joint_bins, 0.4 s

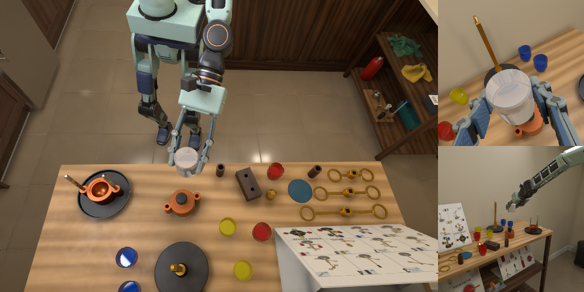R joints -67 41 -43 98 130 -14 93, 671 281 256, 81 -8 -58, -10 -100 0, 53. Torso joints 422. Camera 900 365 774, -48 -3 -88, -18 98 7

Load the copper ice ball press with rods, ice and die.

147 132 140 104 151 73 129 80 128
